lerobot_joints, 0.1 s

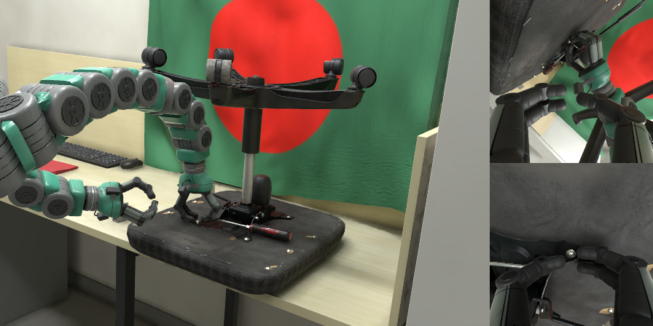R joints 13 22 -5 10 0 23 -98, 819 -321 72, 12 -7 -99, -6 100 -8, 14, tips 0 -16 129, 12 15 131, -12 15 130. L joints -30 16 -12 30 5 -24 -114, 682 -267 157, 75 -65 -13, 57 53 63, 12, tips 0 15 129, 12 -14 130, -12 -14 130. Camera -406 -931 591, 90 36 -25, 39 -92 7
{"right_j1.pos": 13.0, "right_j2.pos": 21.5, "right_j3.pos": -4.7, "right_j4.pos": 9.6, "right_j5.pos": 0.3, "right_j6.pos": 23.1, "right_j7.pos": -97.9, "right_grip.pos": 11, "right_thumb_x.pos": 0.0, "right_thumb_y.pos": -16.4, "right_thumb_z.pos": 129.2, "right_index_x.pos": 11.5, "right_index_y.pos": 15.2, "right_index_z.pos": 131.0, "right_middle_x.pos": -11.5, "right_middle_y.pos": 14.7, "right_middle_z.pos": 130.4, "left_j1.pos": -29.9, "left_j2.pos": 15.8, "left_j3.pos": -12.0, "left_j4.pos": 30.3, "left_j5.pos": 5.0, "left_j6.pos": -24.1, "left_j7.pos": -113.8, "left_grip.pos": 10, "left_thumb_x.pos": 0.0, "left_thumb_y.pos": 15.3, "left_thumb_z.pos": 129.2, "left_index_x.pos": 11.5, "left_index_y.pos": -14.3, "left_index_z.pos": 130.2, "left_middle_x.pos": -11.5, "left_middle_y.pos": -13.9, "left_middle_z.pos": 130.3}

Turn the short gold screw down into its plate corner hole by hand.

{"right_j1.pos": 15.9, "right_j2.pos": 21.4, "right_j3.pos": -6.8, "right_j4.pos": 9.6, "right_j5.pos": 2.5, "right_j6.pos": 23.1, "right_j7.pos": -129.3, "right_grip.pos": 10, "right_thumb_x.pos": 0.0, "right_thumb_y.pos": -13.8, "right_thumb_z.pos": 129.2, "right_index_x.pos": 11.5, "right_index_y.pos": 13.3, "right_index_z.pos": 130.5, "right_middle_x.pos": -11.5, "right_middle_y.pos": 12.8, "right_middle_z.pos": 130.3, "left_j1.pos": -29.9, "left_j2.pos": 15.8, "left_j3.pos": -12.0, "left_j4.pos": 30.3, "left_j5.pos": 5.0, "left_j6.pos": -24.1, "left_j7.pos": -113.8, "left_grip.pos": 10, "left_thumb_x.pos": 0.0, "left_thumb_y.pos": 15.4, "left_thumb_z.pos": 129.2, "left_index_x.pos": 11.5, "left_index_y.pos": -14.4, "left_index_z.pos": 130.2, "left_middle_x.pos": -11.5, "left_middle_y.pos": -13.9, "left_middle_z.pos": 130.2}
